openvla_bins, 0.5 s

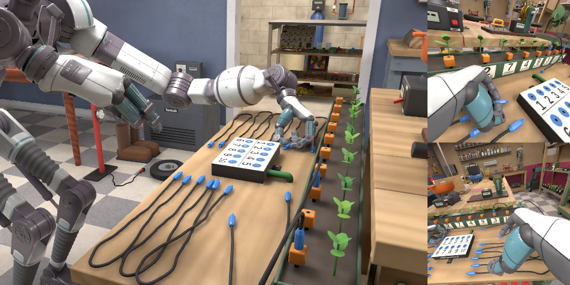R -145 -43 697, 39 52 76, 81 20 -56, 50, tips 22 10 154, 21 106 154, 9 55 93. L 217 17 1070, -37 91 -20, -81 -21 55, 0, tips 25 -41 134, 27 -69 136, 9 -54 93. Base. Camera 409, 0 -93 -37

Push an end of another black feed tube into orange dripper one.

128 128 128 128 128 128 108 128 128 128 128 128 128 128 128 128 128 122 126 128 128 128 0 129 122 124 129 133 124 128 129 123 128 128 128
